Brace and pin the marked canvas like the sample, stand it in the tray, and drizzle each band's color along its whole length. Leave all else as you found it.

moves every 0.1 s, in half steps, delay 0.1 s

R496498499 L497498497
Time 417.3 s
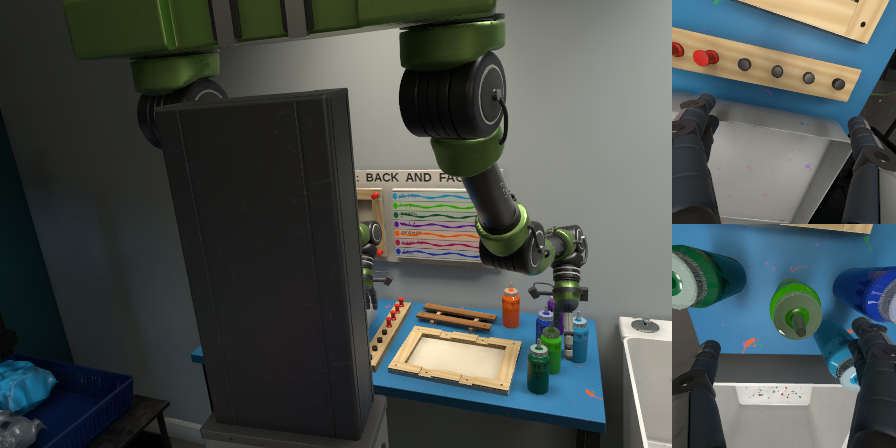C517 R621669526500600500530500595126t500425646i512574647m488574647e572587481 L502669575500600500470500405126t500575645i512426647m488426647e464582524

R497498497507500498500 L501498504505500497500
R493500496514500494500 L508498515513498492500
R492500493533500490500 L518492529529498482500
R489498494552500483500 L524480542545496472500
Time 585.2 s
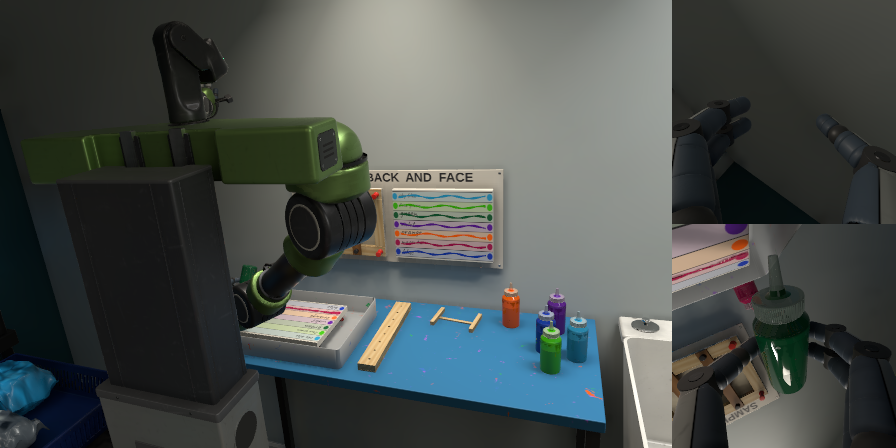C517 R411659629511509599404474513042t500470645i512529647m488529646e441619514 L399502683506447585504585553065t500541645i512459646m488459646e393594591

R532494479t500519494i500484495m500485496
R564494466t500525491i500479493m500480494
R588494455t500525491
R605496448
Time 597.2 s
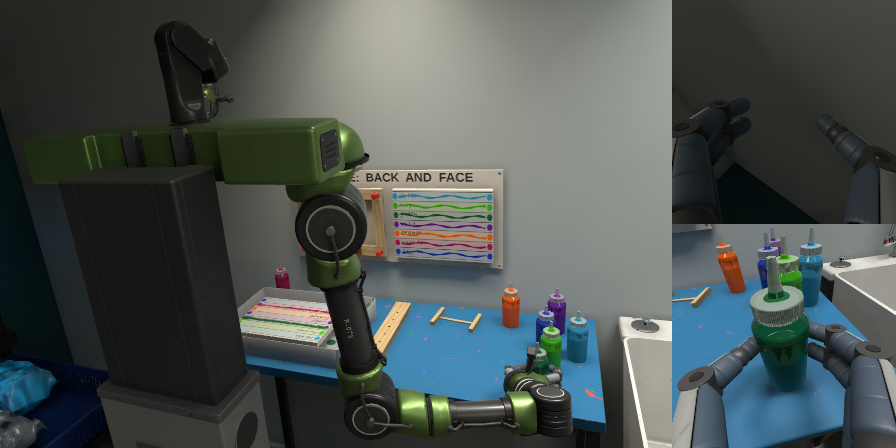C517 R597679509553528580583499445042t500470646i512528646m488528646e497652459 L399502683506447585503585553065t500541645i512459646m488459646e393594591

hold
hold
R497500501
hold
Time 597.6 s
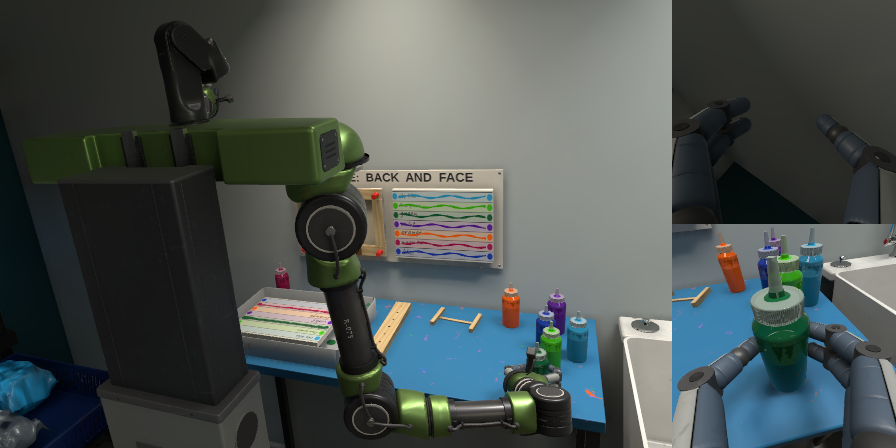C517 R597679509553529580583499445042t500470646i512529646m488528646e497652459 L399502683506447585503585553065t500541645i512459646m488459646e393594591

hold
hold
hold
Rt500505499i500496499m500497499
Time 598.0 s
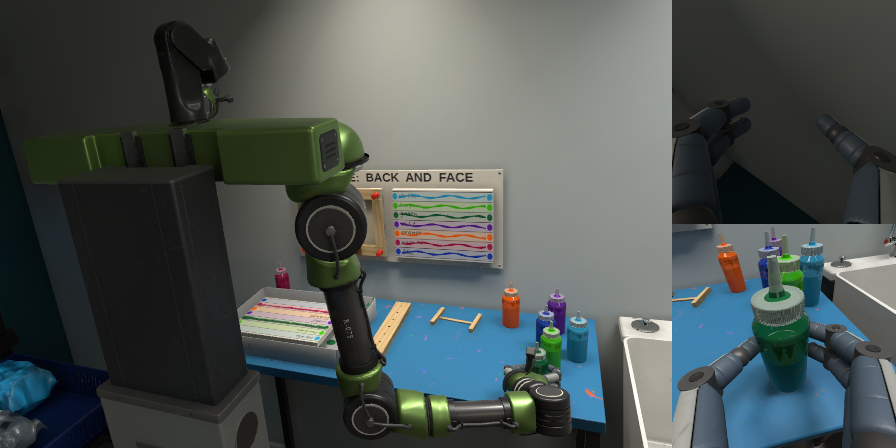C517 R597679509553529580583499445042t500470645i512529646m488528647e497652459 L399502683506447585503585553065t500541645i512459646m488459646e393595591

R499500497t500499500i500499500m500499500
Rt500498500i500502500m500501500
Rt500497500i500503500m500503500
Rt500497500i500504500m500504500
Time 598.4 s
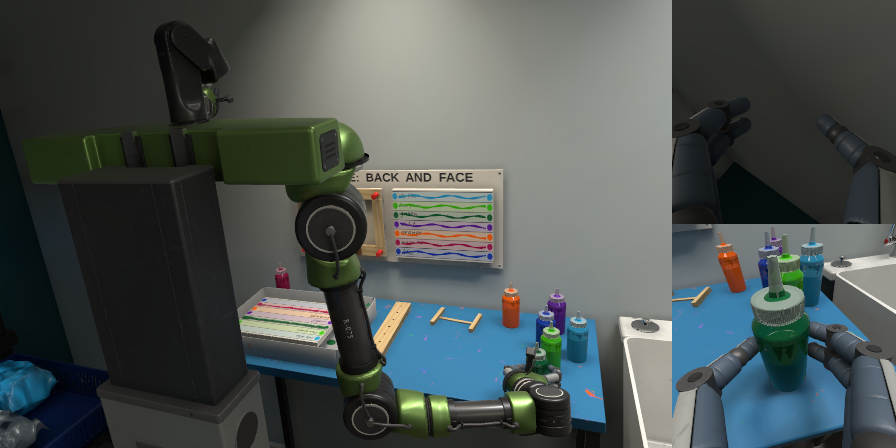C517 R597679509553529580583499445046t500468646i512531646m488530647e497653459 L399502683506447585503585553065t500541645i512459646m488459646e393595591

Rt500493500i500508500m500509500
Rt500491500i500509500m500510500
hold
hold
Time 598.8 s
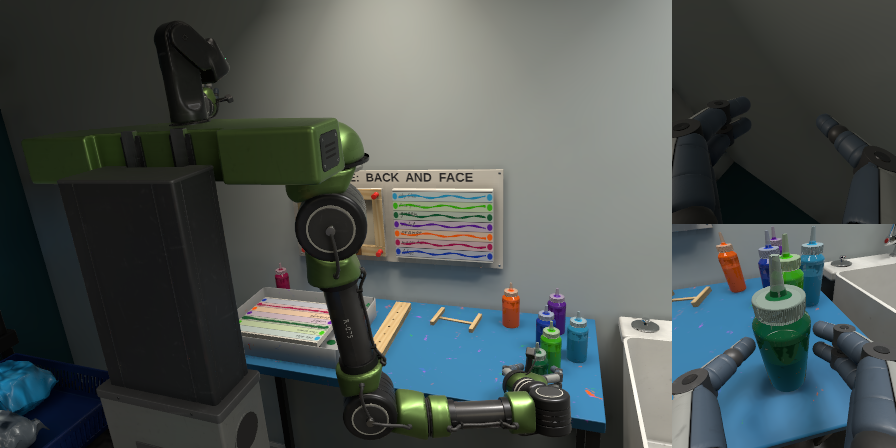C517 R597679509553529580583499445062t500460646i512539646m488539647e496653459 L399502683506447585503585553065t500541645i512459646m488459646e393595591

Ri500502500
R492496491
R483490475
R466478455494504504500t500501500m500499500
